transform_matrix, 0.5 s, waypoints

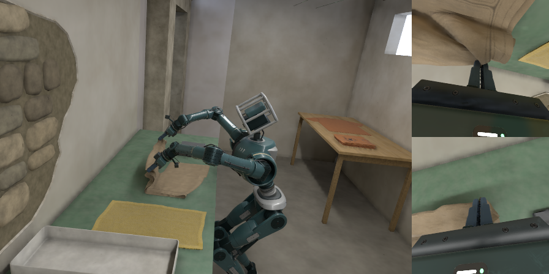R 600 -312 191, 69 -16 -71, -18 -98 5, 4. L 637 57 125, 68 -13 -72, 15 99 -4, 4. Base. Camera 523 1643 866, -11 -94 -31, -99 9 10
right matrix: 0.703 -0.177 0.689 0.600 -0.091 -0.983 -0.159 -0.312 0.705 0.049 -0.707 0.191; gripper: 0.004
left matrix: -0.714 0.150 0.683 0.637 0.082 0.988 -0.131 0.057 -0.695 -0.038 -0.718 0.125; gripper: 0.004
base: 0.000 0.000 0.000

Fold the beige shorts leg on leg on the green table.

right matrix: 0.703 -0.178 0.689 0.600 -0.091 -0.983 -0.161 -0.312 0.705 0.050 -0.707 0.191; gripper: 0.000
left matrix: -0.712 0.153 0.686 0.637 0.085 0.988 -0.132 0.057 -0.697 -0.036 -0.716 0.125; gripper: 0.000
base: -0.080 0.081 -0.107
